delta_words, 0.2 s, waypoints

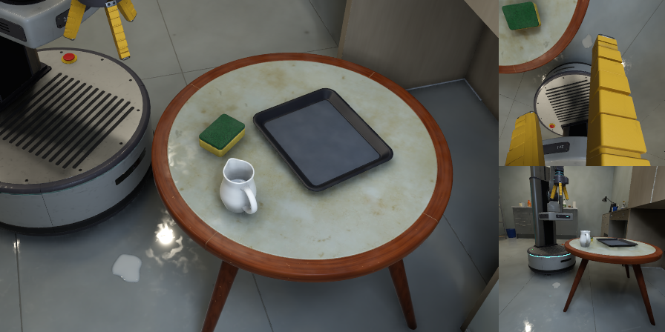R -233 699 914, 0 100 0, -47 0 -88, 101. Camera 1438, 2 75 66, 100 -3 0

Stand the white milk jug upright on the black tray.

R right 7 down 7 near 3 tipnear 2 cw 3 tipright 2 close 1
